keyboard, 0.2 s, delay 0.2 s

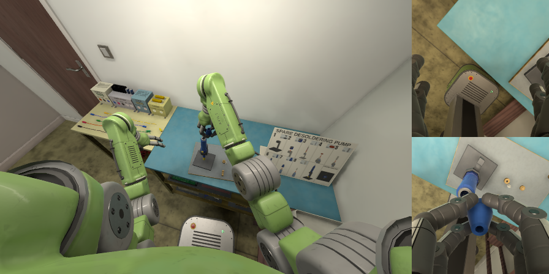R 15 525 398, -1 100 0, 96 1 27, 3, tips 19 -9 146, 18 9 146, -18 9 146, -18 -10 146. L -296 621 359, 5 98 17, 87 -13 47, 126, tips 18 74 147, 18 -74 147, -18 -74 147, -18 74 147. Base. Camera 853, 0 82 58, 100 0 0

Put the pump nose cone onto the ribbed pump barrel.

R> a3 f9 q2 x3
